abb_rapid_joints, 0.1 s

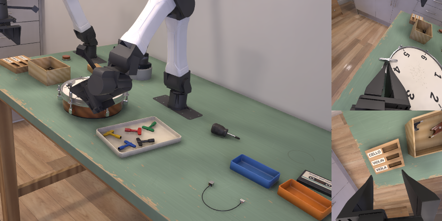R joints 1 26 73 82 90 0, 397 -296 117, -3 0 -100, -1 100 0, 75. L joints -11 11 124 33 36 106, 415 205 101, 29 -77 -58, -94 -35 0, 6. Camera 938 1169 568, -62 -65 -43, -75 65 10
T_ROB_R: MoveAbsJ [0.8,26.2,73.4,82.0,90.2,0.3], vmax, fine, tool0;
T_ROB_R: g_MoveTo 75.0;
T_ROB_L: MoveAbsJ [-11.2,10.9,123.6,32.7,36.2,106.1], vmax, fine, tool0;
T_ROB_L: g_MoveTo 5.6;

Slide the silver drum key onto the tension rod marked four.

T_ROB_L: MoveAbsJ [-11.2,11.4,124.1,31.9,36.2,106.1], vmax, fine, tool0;
T_ROB_L: g_MoveTo 0.0;
